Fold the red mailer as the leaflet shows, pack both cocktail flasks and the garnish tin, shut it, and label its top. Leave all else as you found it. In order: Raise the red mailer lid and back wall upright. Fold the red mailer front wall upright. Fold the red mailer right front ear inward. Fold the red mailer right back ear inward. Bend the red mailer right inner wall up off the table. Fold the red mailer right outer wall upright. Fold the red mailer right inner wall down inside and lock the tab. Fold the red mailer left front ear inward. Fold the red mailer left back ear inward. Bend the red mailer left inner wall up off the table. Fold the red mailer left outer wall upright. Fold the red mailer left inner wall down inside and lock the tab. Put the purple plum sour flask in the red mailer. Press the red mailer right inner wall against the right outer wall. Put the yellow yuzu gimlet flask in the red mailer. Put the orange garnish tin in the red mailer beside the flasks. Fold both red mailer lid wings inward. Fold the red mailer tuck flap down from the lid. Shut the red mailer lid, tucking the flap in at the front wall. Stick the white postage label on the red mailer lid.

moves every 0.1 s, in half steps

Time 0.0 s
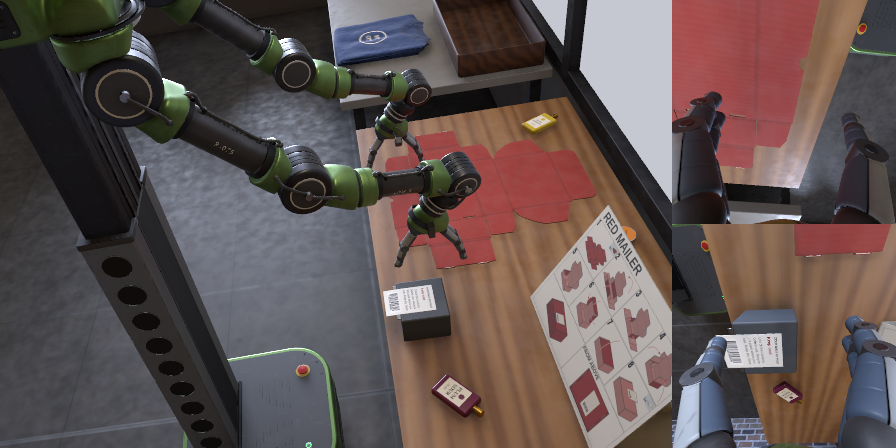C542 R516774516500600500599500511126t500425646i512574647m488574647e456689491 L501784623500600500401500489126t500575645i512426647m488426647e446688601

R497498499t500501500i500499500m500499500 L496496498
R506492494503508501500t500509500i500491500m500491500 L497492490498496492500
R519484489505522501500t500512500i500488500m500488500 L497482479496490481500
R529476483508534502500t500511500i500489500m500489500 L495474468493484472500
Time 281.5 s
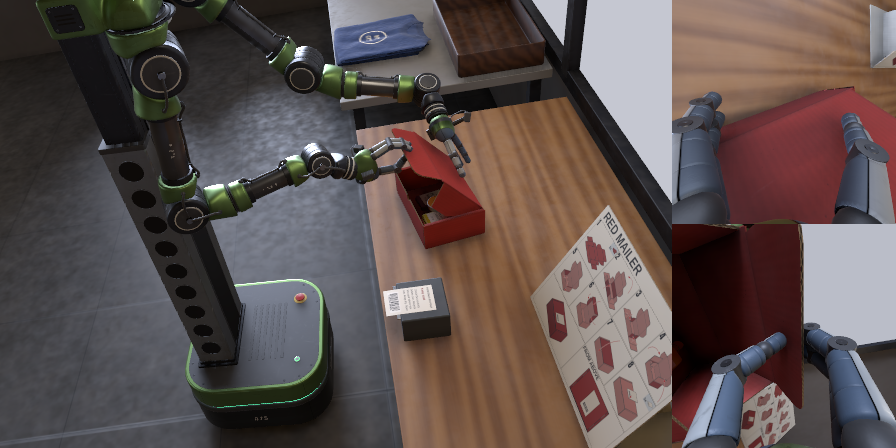C542 R510754591596484521484401497000t500494643i512510646m488512644e373744547 L547784608538581455485457411126t500575645i512426646m488425647e445723657

R495520499506500471500
R496522500506500478500
R497524502t500517491m500488495
R499524503
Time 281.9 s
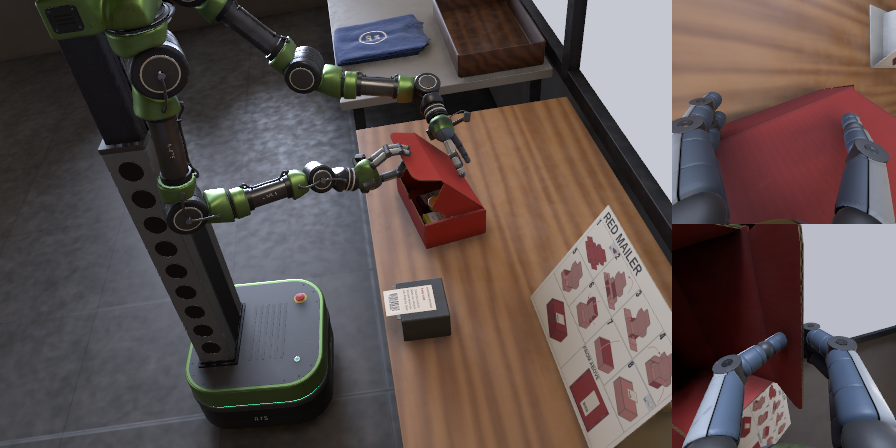C542 R509757591593470520471405493000t500495643i512510647m488512644e373744547 L547784608538581455485457411126t500575645i512426646m488426647e445723657

R501524502
R504524502498500504500
R505526501497500506500
R508526502496500509500t500514493i500476488
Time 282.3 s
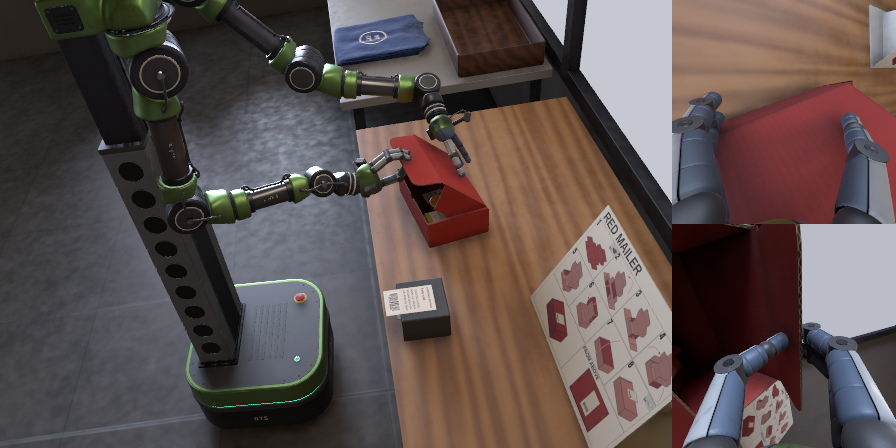C542 R510761591593471520472404494000t500497642i512510647m488512644e374744548 L547784608538581455485457411126t500575645i512426646m488425646e446722657

R511526503496500514500 L497500499
R512526505496500516500
R512522505494500517500 Lm500504502
R512520505494500517500 Lm500505502
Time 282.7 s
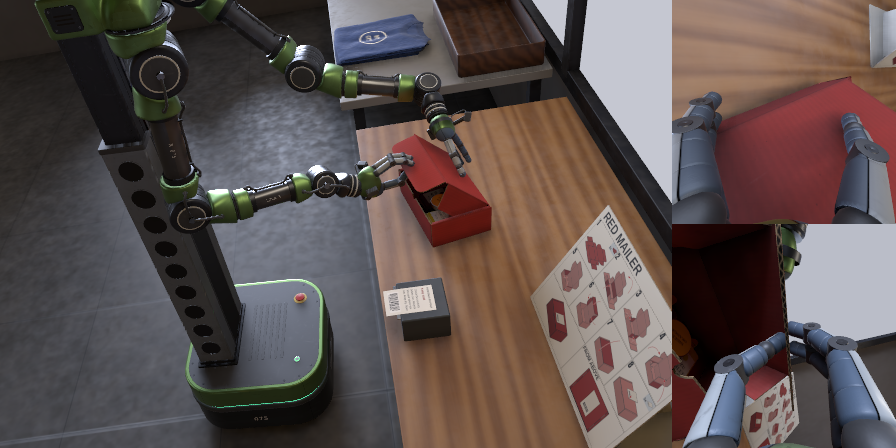C542 R511766591595479521479402495000t500496643i512510646m488511644e375744548 L547784608538581455484457411126t500575645i512426646m488422645e446722657

R512516505494500517500 Lm500506503
R512512505496500516500 Lm500507503
R509506504496500514500t500517490m500492496 Lm500507503
Lm500508503
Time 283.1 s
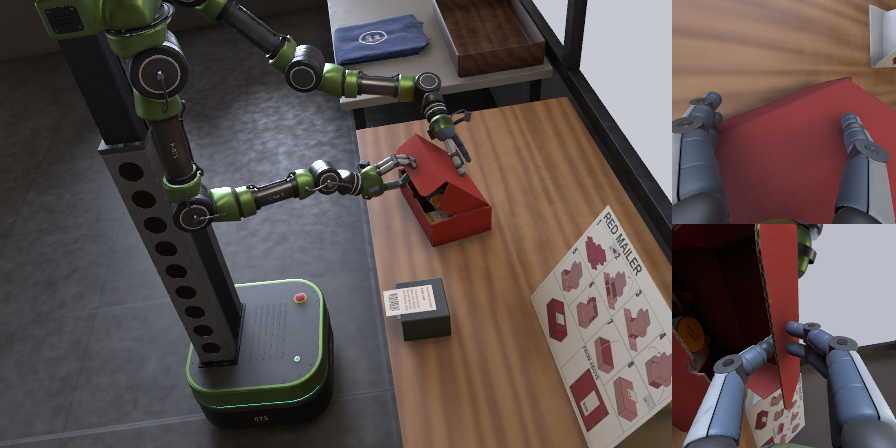C542 R513768592597487522488401497000t500494644i512510646m488509643e376744549 L547784608538581455484457411126t500575645i512426646m488423645e446722657

Ri500478489m500493497
Lm500508503
Ri500476488 Lm500508503
Rt500514493i500481492m500494498 L495500496
R500504500496494505500t500505498i500493498m500498499 L501500490501496497500m500508503
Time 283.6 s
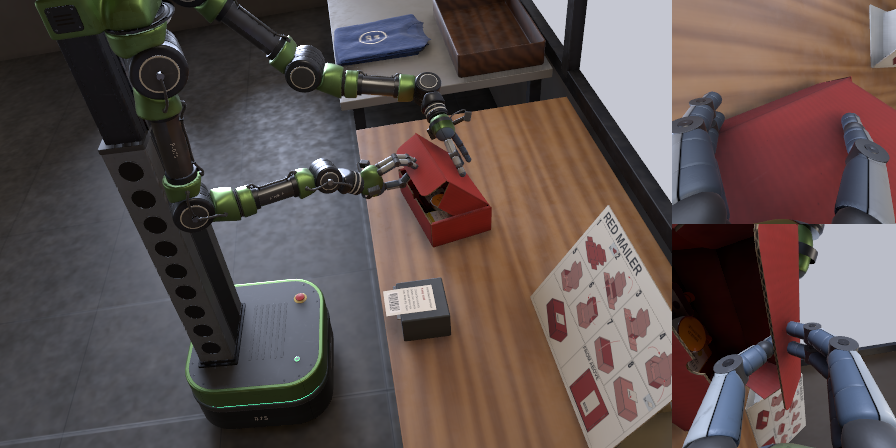C542 R513768592597488522489401497000t500494644i512510646m488510643e376744549 L547784608538581455484457411126t500575645i512426646m488425646e446722657

R496502498497490506500t500499500i500501500m500501500 L508500482501494495500
R495506499496490509500t500498500i500502500m500502500 L510502478500492493500m500507503
R497508502497494511500t500497500i500503500m500503500 L510502478500492493500
R500512507496498516500t500496500i500503500m500503500 L504502484m500502501
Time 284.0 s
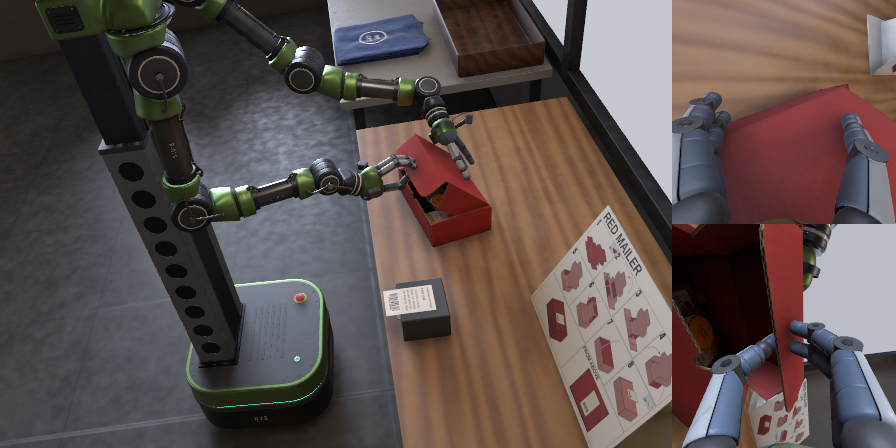C542 R512769591596494527494400498007t500491645i512515647m488514644e376744549 L549784604543579457486459410126t500575645i512426646m488431649e446722655

R502516511493500520500t500484501i500511500m500515502 Lm500500501
R502518511493500523500t500479501i500518499m500524502 L496500498m500499500
R504518507492500526500i500518499m500526502 L496500500m500499500
R505518504492500530500t500490500i500513499m500522501 L496502500499500498500
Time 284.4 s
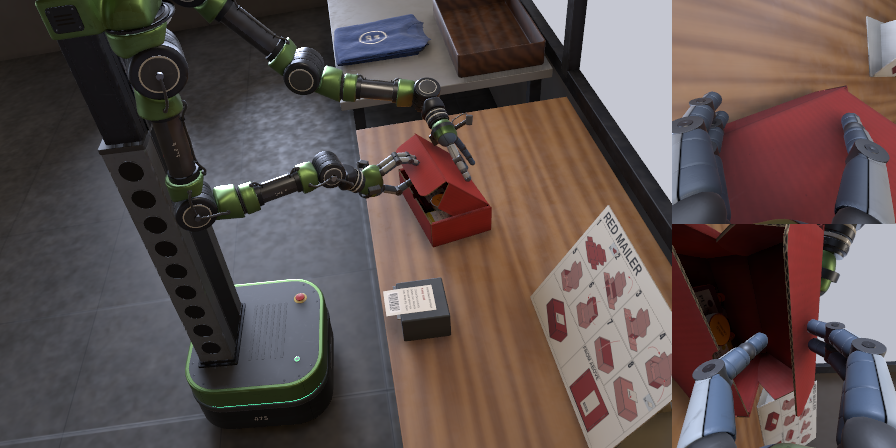C542 R512772593596506527505400502044t500473646i512533646m488534646e378745550 L549784604544579457486459410126t500575645i512426646m488429648e445723655

R505516504491500533500i500506499m500509500 Lm500499499
R505516504491500536500t500498500m500497500 L496502500501500497500m500499499
R505516504489500537500i500495500m500492500 L496502500m500498499
R504516502488498539500i500492501m500491500 L496502500502500499500
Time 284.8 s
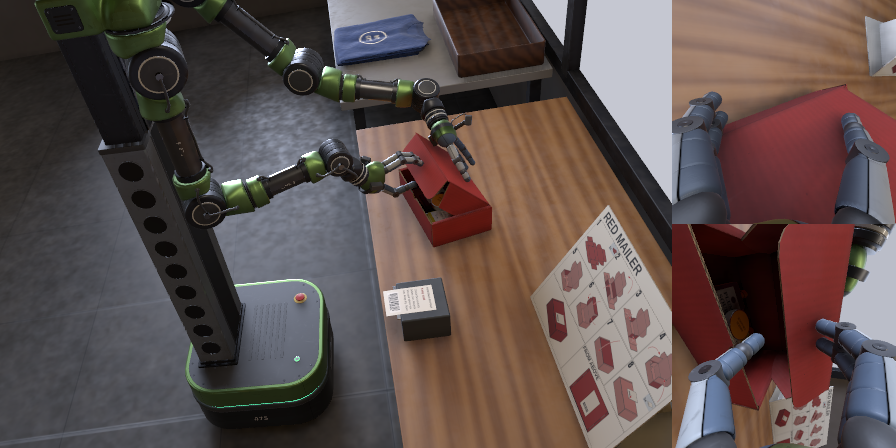C542 R513775593593526526525403507057t500469646i512542645m488544646e383745552 L549784604545579457485460410126t500575645i512426646m488428648e445723655

R500516500489498537500i500490501m500490500 L496502500502500499500
R498514501491500536500i500489501m500490500 L496502500501502497500m500498499
R496516500491500533500i500490501m500491501 L495502499
R496512500491500528500i500492501m500492501 L495502499501502497500m500498499
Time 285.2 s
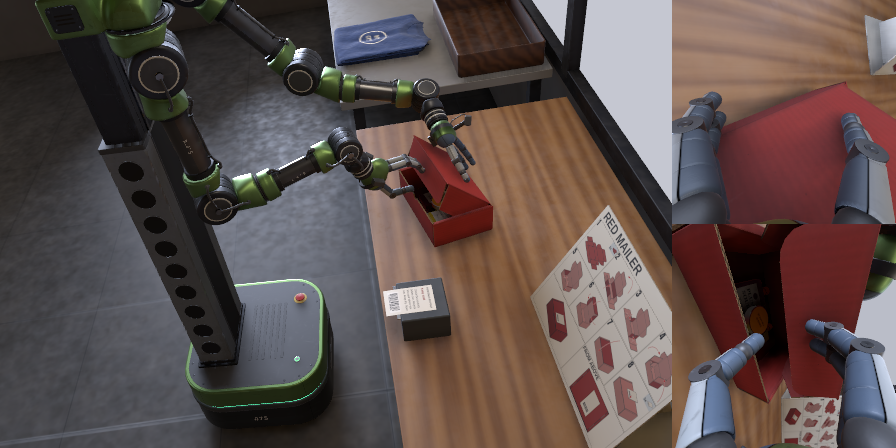C542 R512779592585547524545412513047t500469646i512530646m488535646e390745554 L549784604545578458483461410126t500575645i512426646m488426647e445723655

R494508501492500526500i500497501
R493508500494500522500i500501500 L494502501501502497500
R493508500496498516500m500499500 L493504500502502496500
R496506500497498511500m500502500
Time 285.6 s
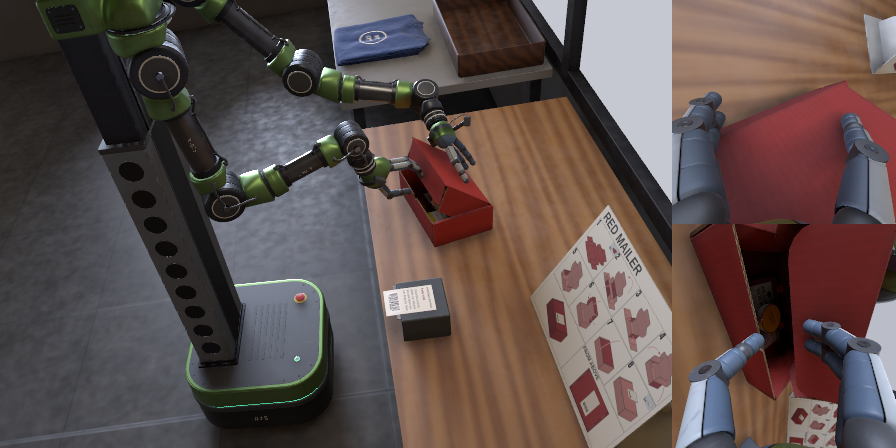C542 R511780592579557522555418516044t500469646i512529647m488530646e395744555 L549785604546578458482462409126t500575645i512426646m488426647e444724655

Ri500502500m500503500
Ri500502500m500504500
Ri500502500m500505501
Rm500506501
R498500501m500506501
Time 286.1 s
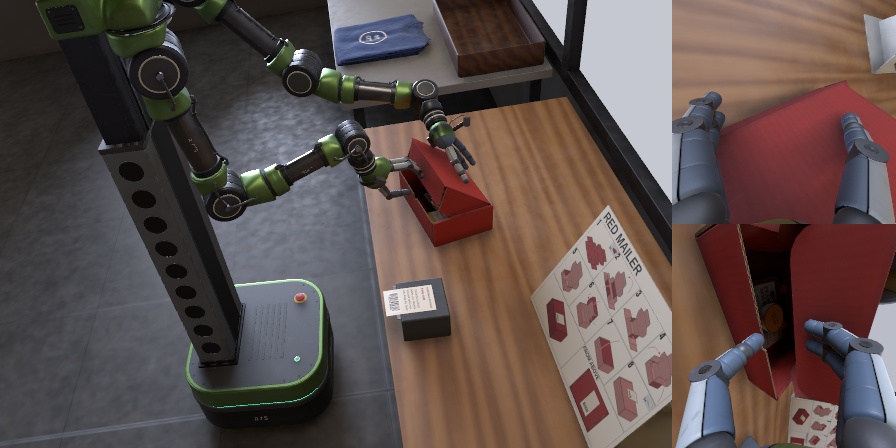C542 R511781592578559522556419516045t500469646i512530646m488532646e396744556 L549785603547578458482462409126t500575645i512426646m488425646e444724654

R498510501m500507501 L496502505501500497500
R496520500500498500500m500508501 L497504506502502496500
R492526498502498499500i500499500 L496506505505502493500m500500499
R490526499501498497500 L495506503507504491500
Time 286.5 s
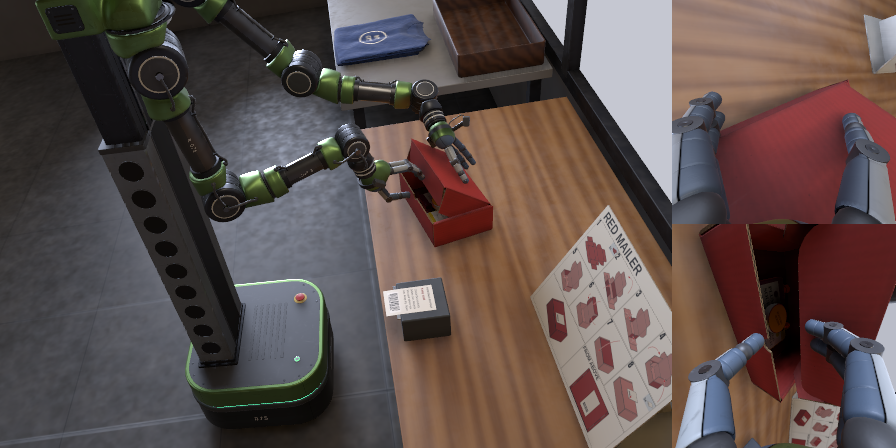C542 R510783592578558522556419516048t500469646i512531646m488537647e394744555 L549785604548578458481463409126t500576645i512426646m488425646e443724655

R489524497502498496500 L493506500508506490500t500498501m500501500
R490522499501498495500 L493506500508506490500
R489522497m500501500 L493508500508508490500t500496502m500500501
R487522498501500495500 L493510500508508490500
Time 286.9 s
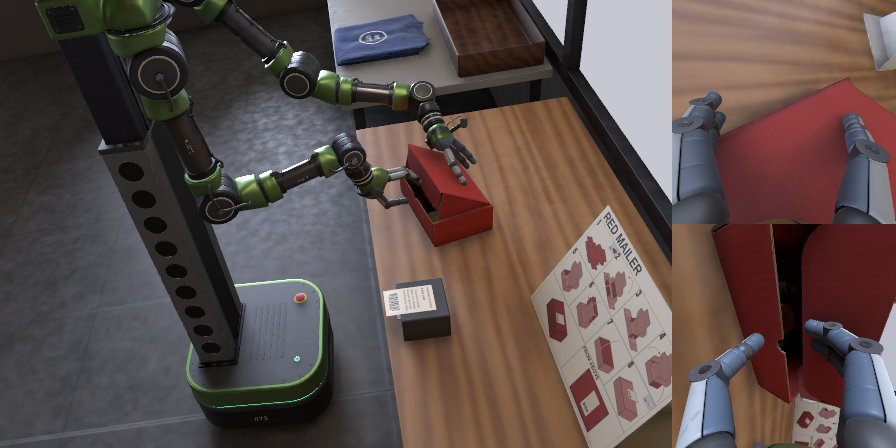C542 R508788591580556524553417516048t500469646i512530646m488538647e391745554 L549786604551576460476468408126t500577645i512426646m488426646e442725654

R487520498m500501500 L492510498508508490500
R487514498501500495500 L490510499509506492500t500495502
Lt500495502
R495502499 Lt500495502
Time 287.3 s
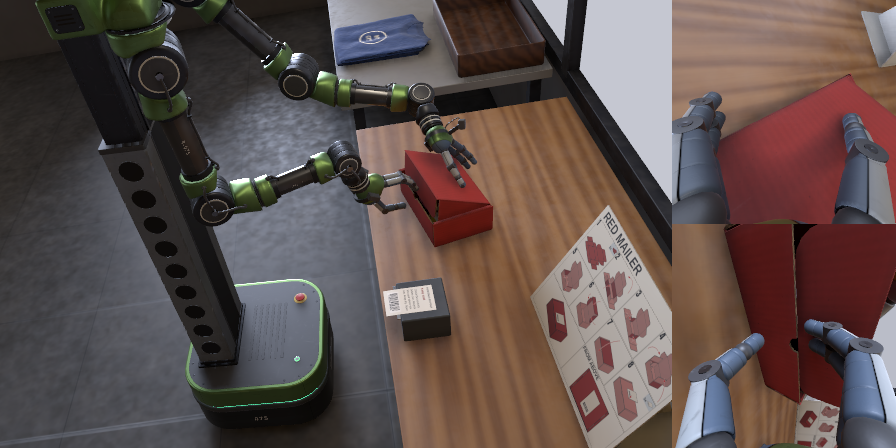C542 R506791591581553524551415515047t500469646i512530646m488535646e388745553 L548786603554575461472472408126t500576645i512426646m488426647e441726654

Lt500495502
Rm500504501 Lt500495502
hold
R501500502m500505501 Lt500494502
R505498504
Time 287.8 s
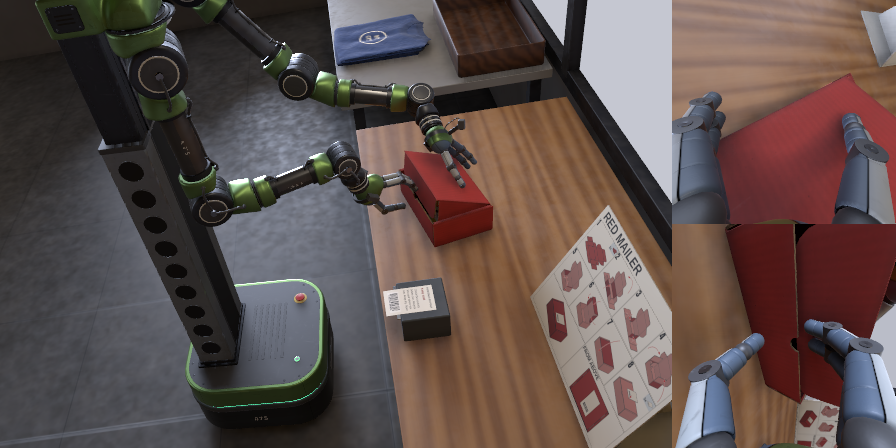C542 R506791591581553524551415515047t500469646i512530646m488535646e387745553 L548786603554575461472472408126t500576645i512426646m488426647e441726654

R507498508
R510498508m500506501
R509498507
R507500505m500507501
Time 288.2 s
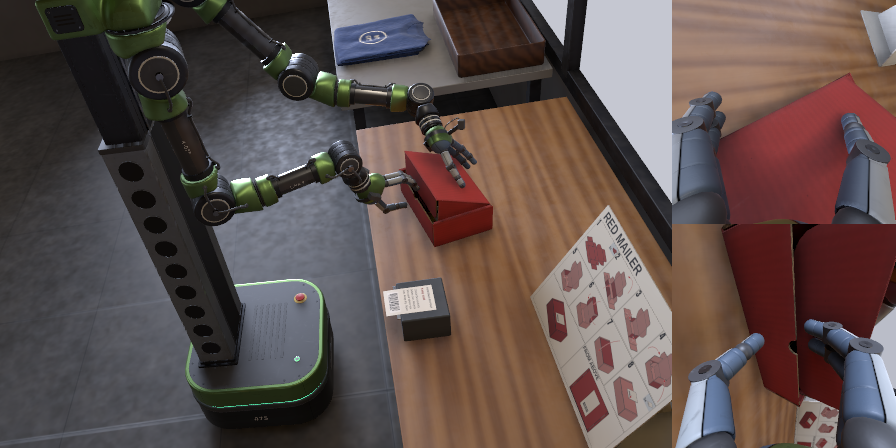C542 R507791592581553524551415515047t500469646i512530646m488534647e389745553 L548786603554575461472472408126t500575645i512426646m488426647e441726654

Lt500495503
hold
Rm500507500
Rm500508500
hold
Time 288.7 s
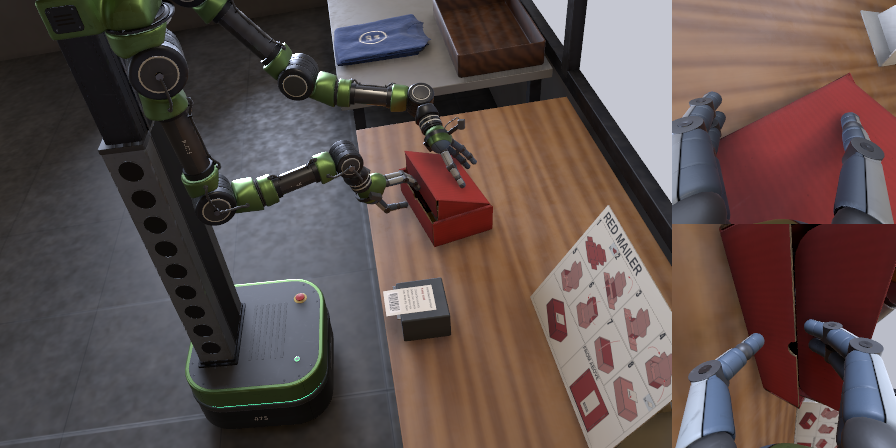C542 R508791592581553524551415515047t500469646i512530646m488536646e389745554 L548786603554575461472472408126t500575646i512426646m488426647e441726654

hold
R499498503 L499506505507506496500t500494502
R498498504500502500500 L501504506509510492500t500494501
R495498503 L501506506512510488500
R494498501m500507501 L499508503512510486500
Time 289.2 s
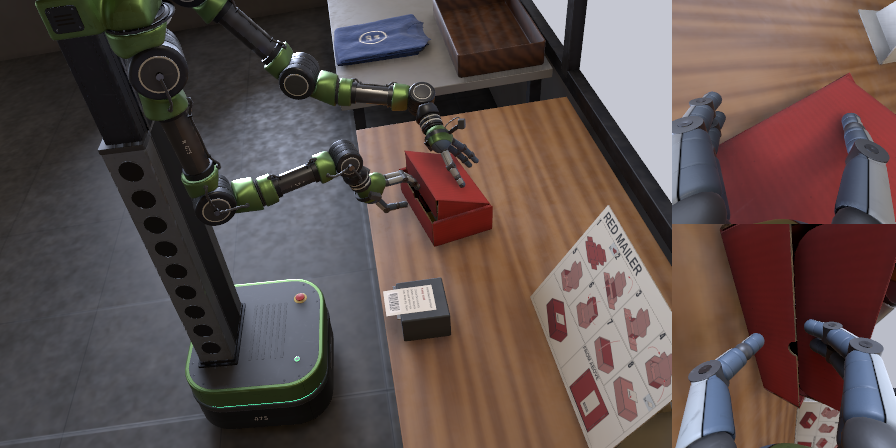C542 R508791592582553523551415515048t500469646i512530646m488537646e389745554 L549786604555574461468475409126t500576645i512426646m488426647e441725654

R490498499 L497510502514510487500
R487496498 L494512501512508488500
R490496499
hold
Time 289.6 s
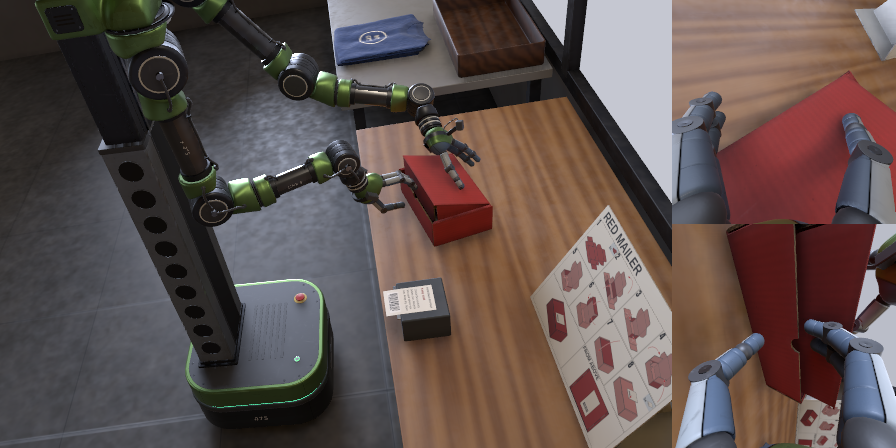C542 R506791592582553523551415514048t500469646i512530646m488537647e387745553 L549786604558572461464480409126t500576644i512426646m488426647e441726654

Rm500506501 Lt500493503
hold
Lt500492504
R500498500
R494496497 L495510503
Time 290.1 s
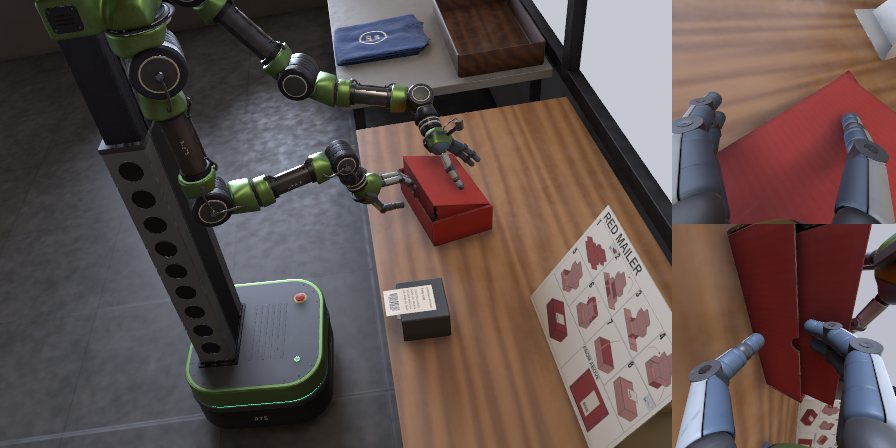C542 R505791592582553523551415514048t500469646i512530646m488536647e387745553 L549786604558571461463481409126t500576645i512426646m488426647e441726654

R484492493499498503500 L494510501506500499500
R478490490 L496510500509502495500
R475486489498498504500m500504500 L496510500509504492500t500492503
R472484491499500505500m500496499 L498508501511506491500
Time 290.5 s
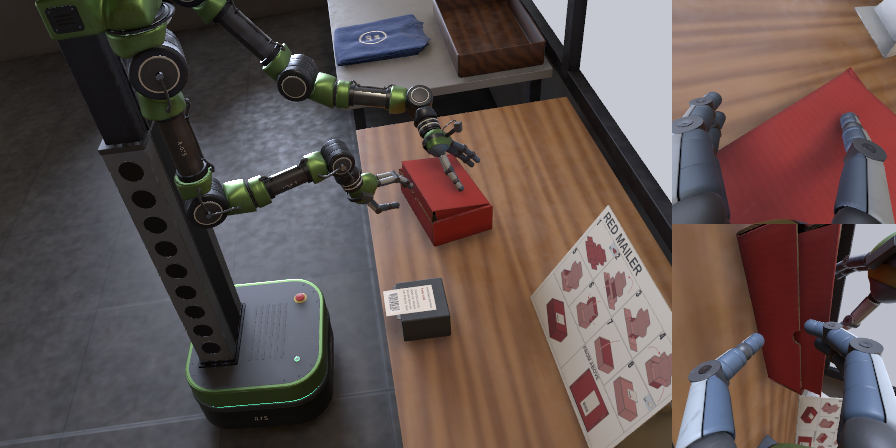C542 R502789590580554524552416516050t500469646i512530646m488542647e384745552 L549787603560571462462484409126t500574646i512426646m488426647e440727654

R473478493499500505500m500491499 L498510501512506488500
R473476493499500505500m500489499 L499510503510504489500t500494502
R474476492m500492500 L499510503508504490500
R484482496 L499506503508502493500t500495502
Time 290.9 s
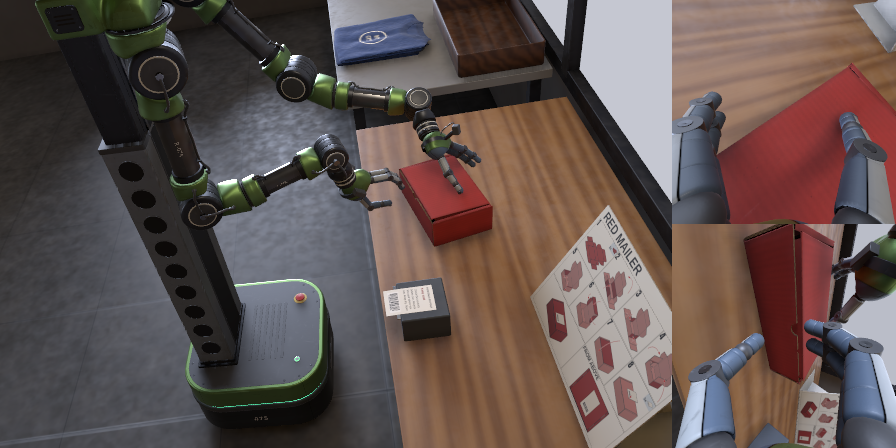C542 R497785589579557523555418516045t500469646i512530646m488532647e381745551 L549788603563569463459489410126t500574646i512426646m488426647e439727654

hold
R496498500
Lt500496502
hold
Lt500496501
L497506499506500499500
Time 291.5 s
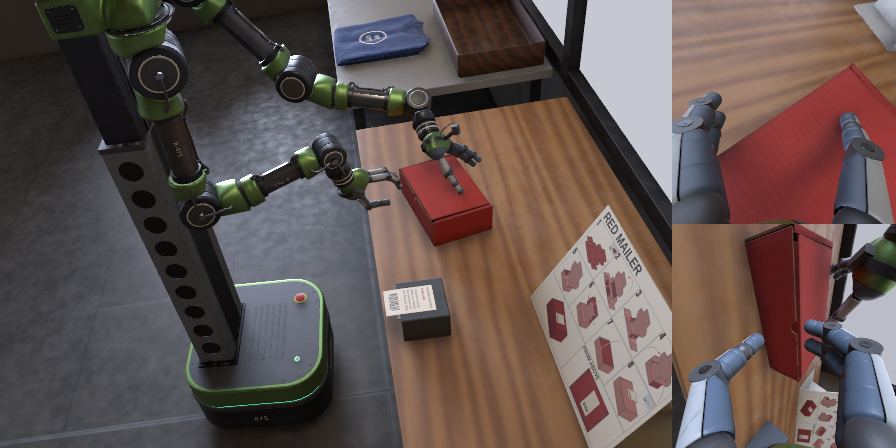C542 R496785588579557523555418516045t500469646i512530646m488530647e380745551 L549788603563569464459490410126t500574646i512426646m488426647e439727653

L499508498507500496500
L499508498509500495500t500496501
L499508498t500497501
L499506498507500496500
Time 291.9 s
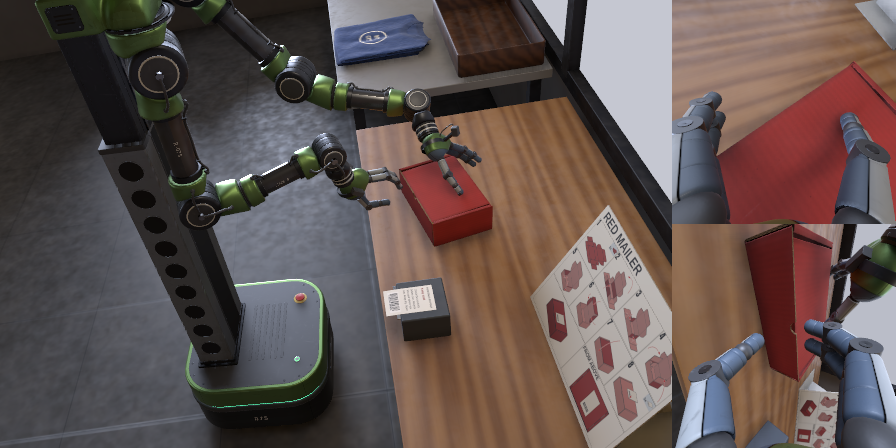C542 R496785588579557523554418516045t500469646i512530646m488530647e380745551 L549788603564568465458493409126t500574646i512426646m488426647e439727653

Lt500497501
hold
L498508501t500498501
hold
R498500492t500505500i500496500m500496500 L497504502t500494501i500505501m500504500
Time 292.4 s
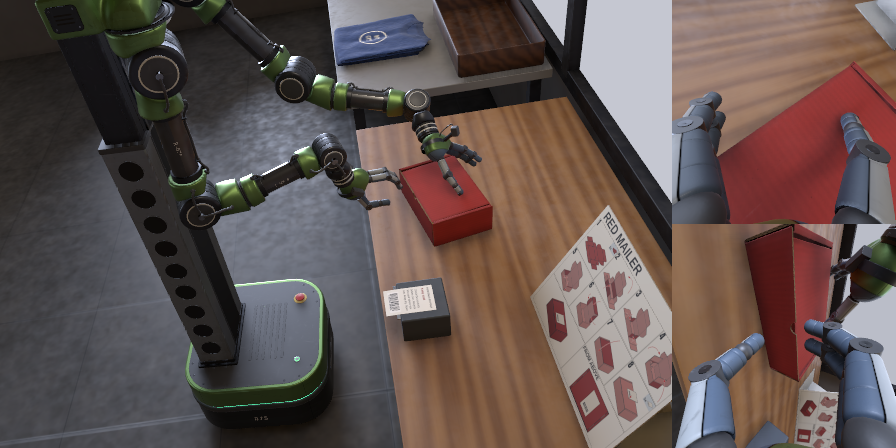C542 R496785588579557523555418516045t500469646i512530646m488530647e380745551 L549788603565568465458494409126t500575645i512426646m488426647e439727653

R488500456500504500500i500495500m500495500 L494484513t500487500i500513500m500512500
R478500415500506500500t500501500i500499500m500499500 L490460527
R470500385499508498500t500507498i500495499m500495499 L487438538t500488500i500511499m500510499
R465500377501510497500t500501500i500498500m500498500 L487432538t500489500i500511500m500510500
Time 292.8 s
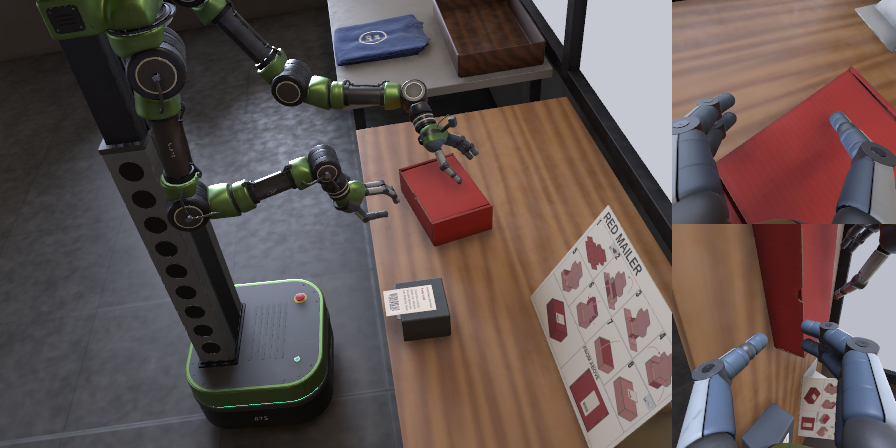C542 R493785573580557521555418514034t500475645i512526646m488526646e374744550 L548781607565568467458495409103t500560646i512441646m488440647e435730655

R465500377501510497500t500505499i500496500m500496499 L488452528t500488500i500512500m500511500
R468500378501510497500t500498501i500500501m500500501 L495476515500500500500t500489500i500513500m500512500
R469500377499510498500m500501500 Lt500489500i500512500m500511500
R469502377499510498500 Lt500489500i500512500m500511500
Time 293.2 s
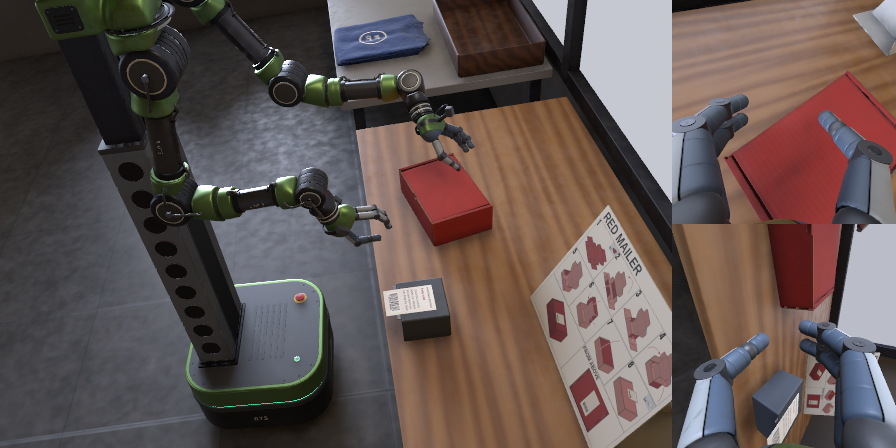C542 R488785553581556517554417511033t500475645i512525647m488525647e366743554 L547777610565568467458496409078t500548646i512454646m488452647e432732656

R467502376499510498500 Lt500488500i500512500m500512500
R467502376499510498500 Lt500488500i500512500m500512500
R467500376499512498500 Lt500494500i500505500m500511500
R468500378499512498500 Lt500495500i500505500m500505500
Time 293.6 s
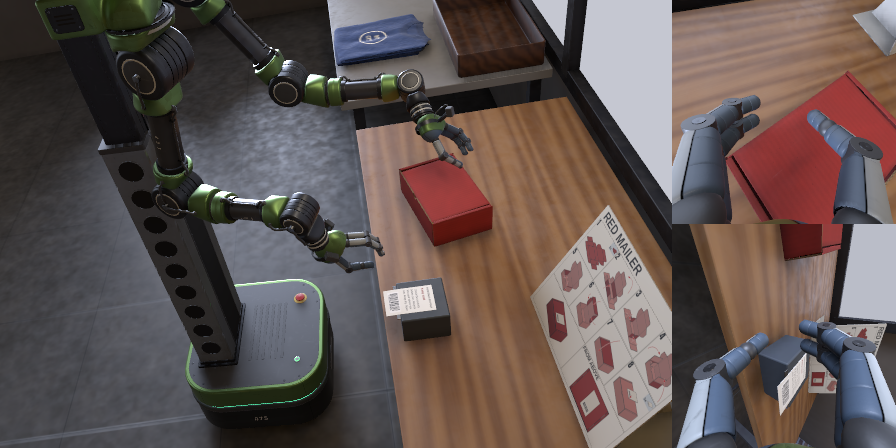C542 R482785528583554512554416507034t500474646i512525647m488526646e367743561 L547777610565568467458496409051t500535646i512466647m488466647e432732656

R468502378499510498500 Lt500499500i500501500m500501500
R469502379499510498500 Lt500492498i500506499m500504499
R471500383499510498500 Lt500498500i500502500m500503500
R471500392499510498500 Lt500493499i500505499m500506499
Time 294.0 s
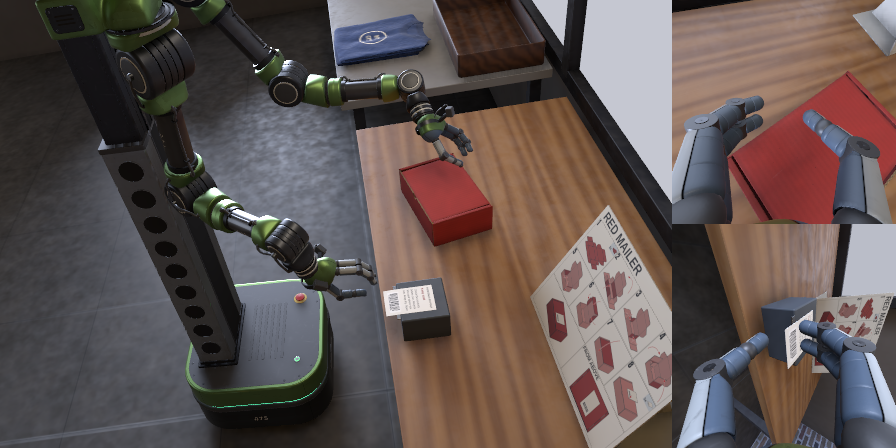C542 R476786506584553507553415504035t500474646i512525647m488526646e374744562 L547777610565568467458496409043t500530645i512470646m488469647e433732656

R479500424 Lt500501500i500500501m500501500
R487500459 Lt500502500
hold
R498498497 Li500499500
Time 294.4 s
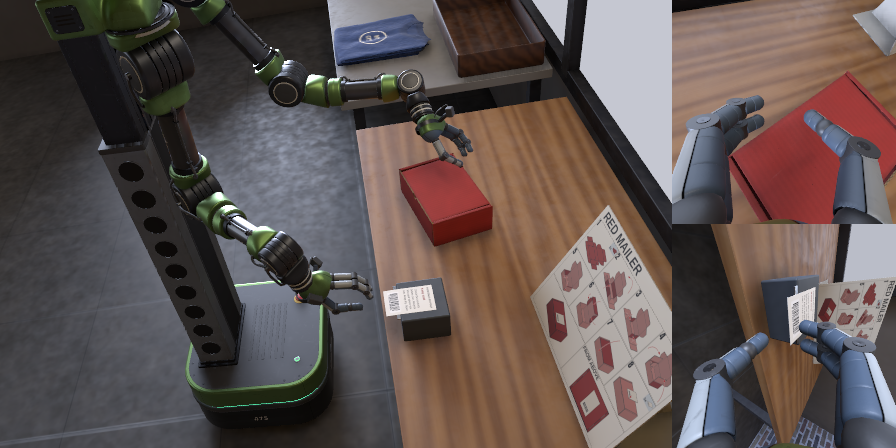C542 R474786498585553505553415503035t500474646i512525647m488526646e379744560 L547777610565568467458496409044t500531645i512470647m488471646e432732656

Lm500499500
hold
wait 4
L497496502
hold
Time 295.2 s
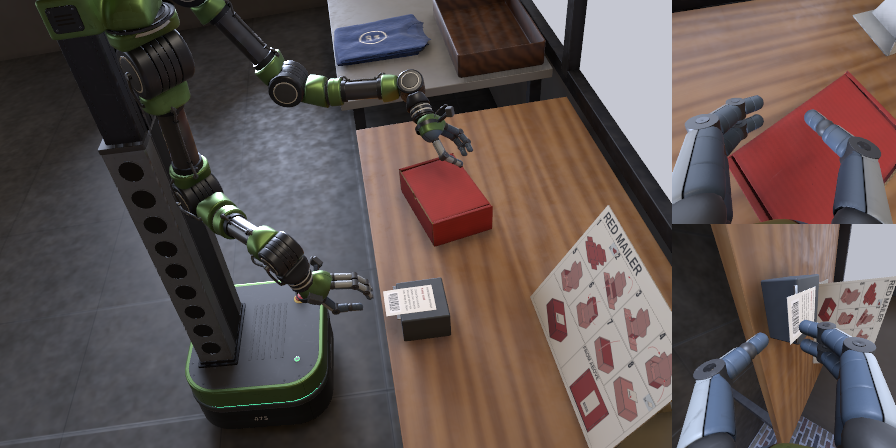C542 R475786498585553505553415503035t500474646i512525647m488526646e379744560 L547777610565568467458496409045t500532645i512469647m488470646e432732656

hold
L498498501
hold
R503500501
R523512500
R544524500500498500500
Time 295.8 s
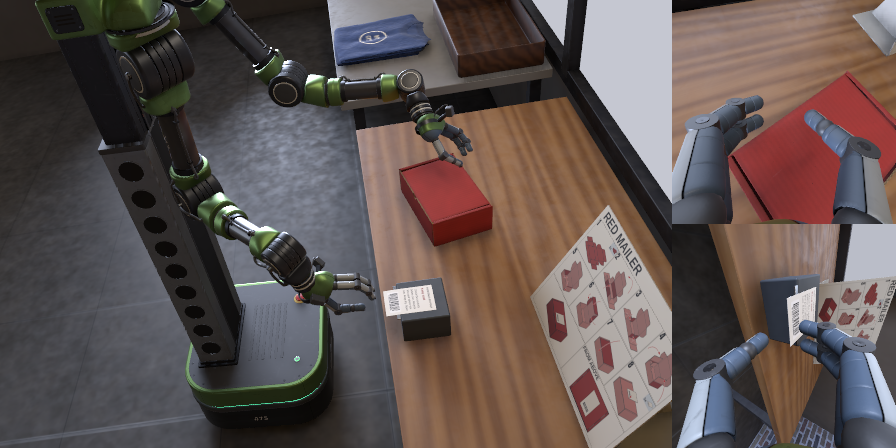C542 R477787498585553505553415503035t500474646i512525647m488526646e379744559 L547777610565568467458496409045t500532645i512469647m488470646e432732656

R556524500
R555520503502498499500
R550510503
R541504504
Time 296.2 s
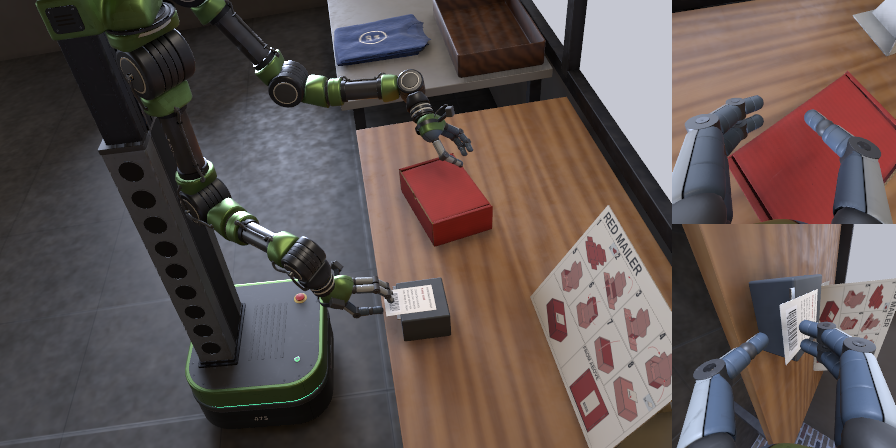C542 R487791498585553506553415503035t500474646i512525647m488526646e384745554 L547777610565568467458496409045t500532645i512469647m488470646e432732656

R525500504
hold
R501498502
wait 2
Rt500505500i500494500m500496500
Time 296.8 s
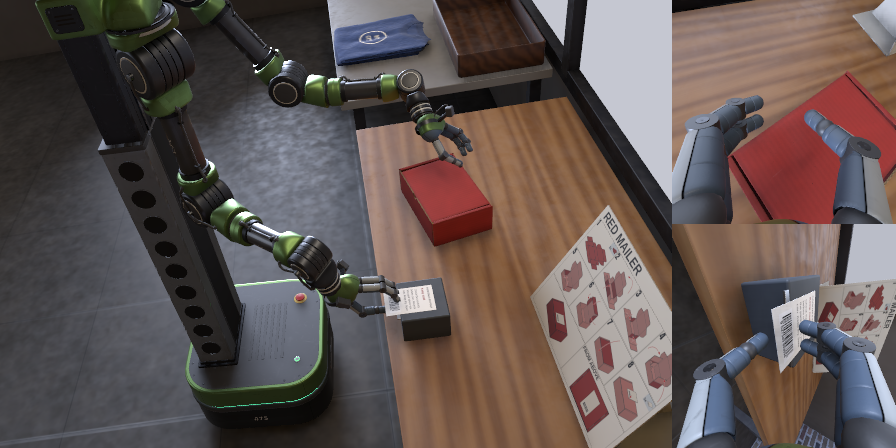C542 R490791499585553506553415503035t500474646i512525647m488526646e386745552 L547777610565568467458496409045t500532645i512469647m488470646e432732656

hold
Rt500506500i500494500m500496500
Rt500505500i500494500m500496501
Rt500505500i500494500m500496500
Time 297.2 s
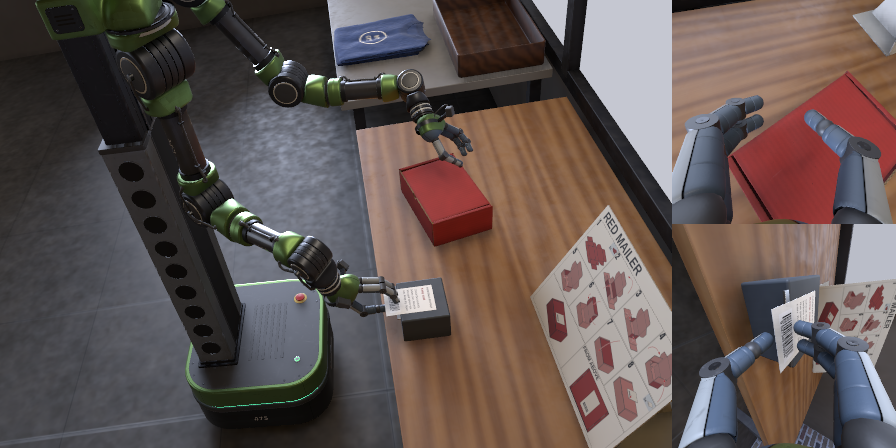C542 R490791499585553506553415503023t500480646i512518647m488521647e386745552 L547777610565568467458496409045t500532645i512469647m488470646e432732656

Rt500505500i500494500m500495500
Rt500505500i500494500m500494500
Rt500505500i500494500m500495500
Rt500505500i500494500m500495500
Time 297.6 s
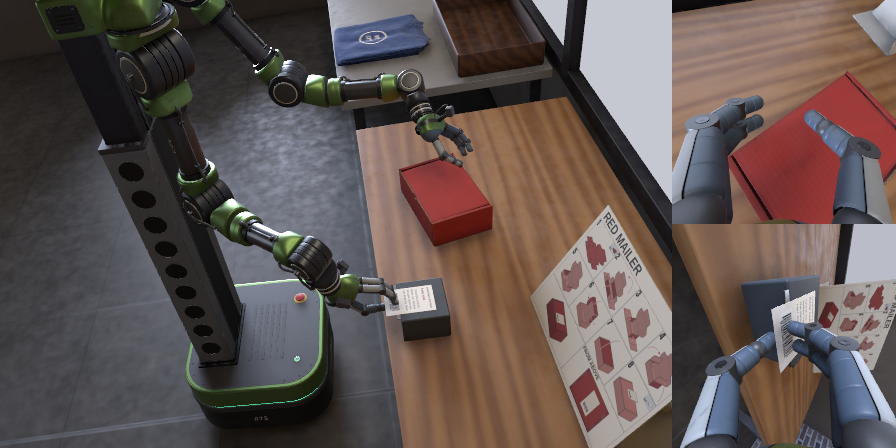C542 R490791499585553506553415503011t500486646i512511647m488515647e386745552 L547777610565568467458496409045t500532645i512469647m488470646e432732656

Rt500505500i500494500m500494500
Rt500506500i500498499m500495500
Rt500506500i500499499m500495500
Rt500501500m500494500
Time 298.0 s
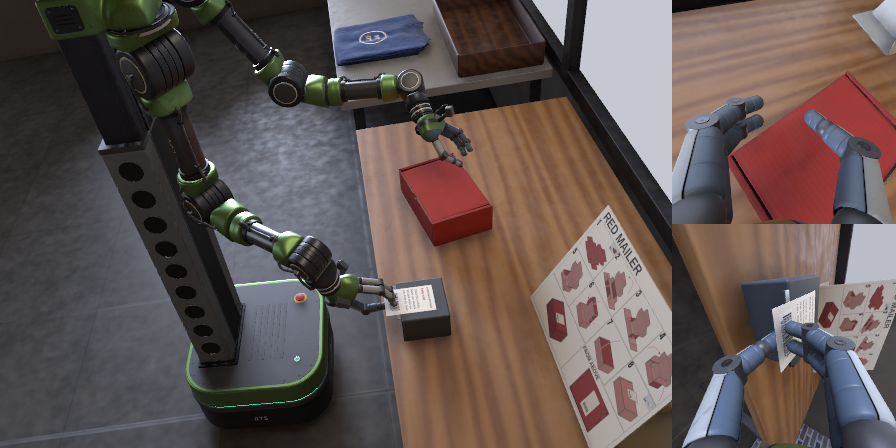C542 R489791499585553506553415503003t500491646i512510648m488510647e386745552 L547777610565568467458496409045t500532645i512469647m488470646e432732656

Rt500502499i500496499m500498499
Rt500508496i500492497m500494497
Rt500515493i500488495m500491495
Rt500517491i500486494m500488494
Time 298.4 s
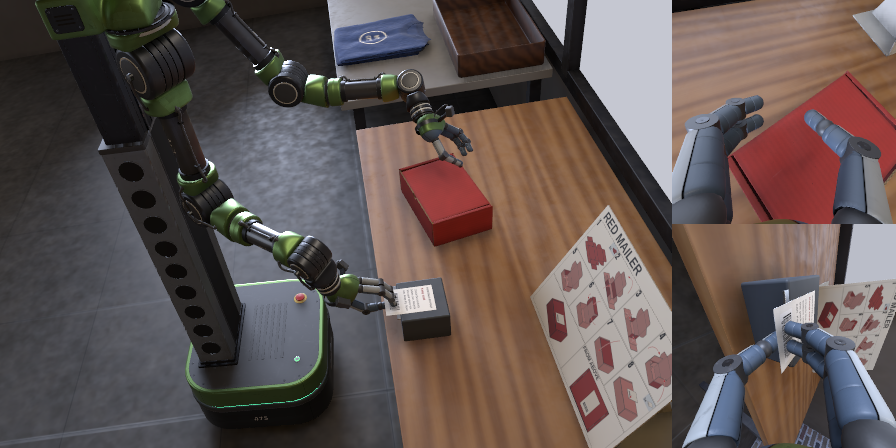C542 R489791499585553506552415503000t500492645i512509647m488509647e386745552 L547777610565568467458496409045t500532645i512469647m488470646e432732656

hold
Rt500514493i500486494
Rm500488495
Ri500486494
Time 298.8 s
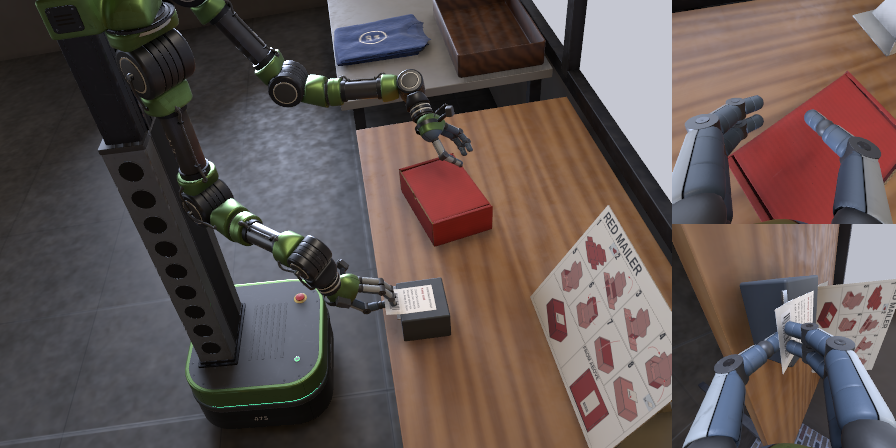C542 R490790499585552506552415503000t500494644i512508647m488508646e386745552 L547777610565568467458496409045t500532645i512469647m488470646e432732656

hold
R494498501
R487494501
R478488499
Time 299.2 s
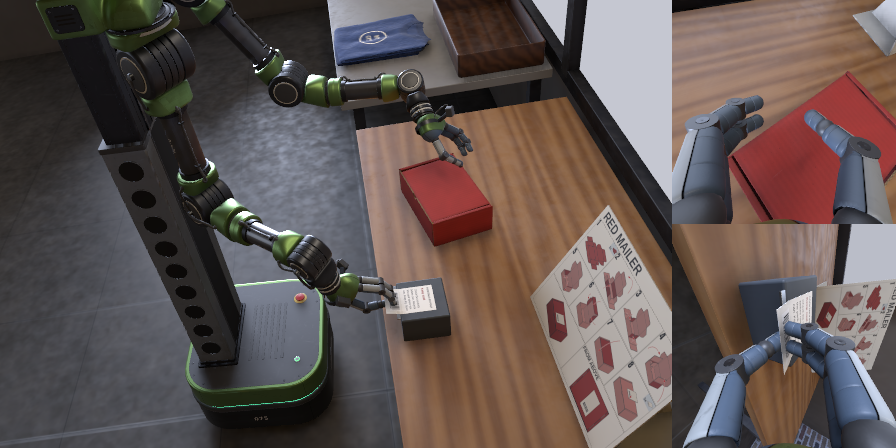C542 R489790499585552506552415504000t500495644i512509647m488508646e386745552 L547777610565568467458496409045t500532645i512469647m488470646e432732656

R471482498
R469468499 L493494500496496505500
R475454501t500510495i500485493m500487494 L490492499490490518500
R481442499 L491490496486484527500
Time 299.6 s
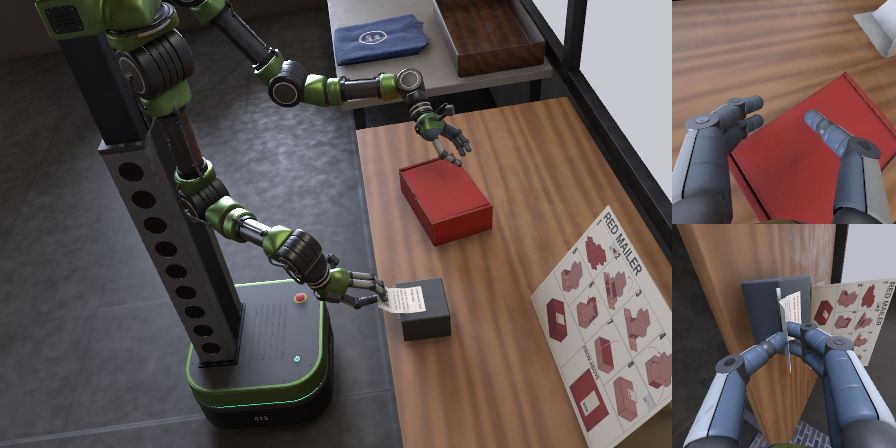C542 R484784498585553506553415503000t500496644i512508647m488508646e384745554 L546776610562571466462490408045t500532645i512469647m488470646e432732656

R484432500 L491490496482480533500
R487422498 L488490495482478533500
R488410500 L486488496481478534500
R501412518499498498500 L486488496481478532500
